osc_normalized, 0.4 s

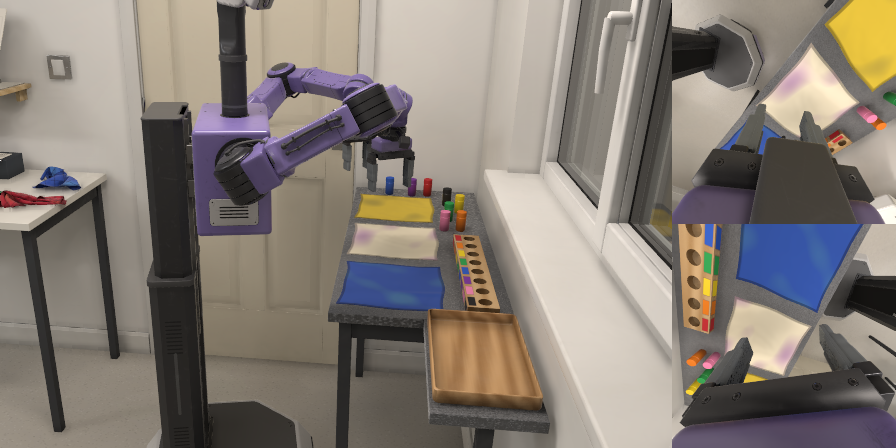R 443 33 1022, 0 0 -100, -95 -31 0, 94. L 385 219 1022, 0 0 -100, 95 30 0, 50. Base. Camera 86 -1530 1515, 13 93 -36, 99 -13 2

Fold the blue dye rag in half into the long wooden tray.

[0.000, 0.000, 0.000, 0.000, 0.000, 0.000, -1.00, 0.000, 0.000, 0.000, 0.000, 0.000, 0.000, -0.07, -0.001, 0.000, -0.360]
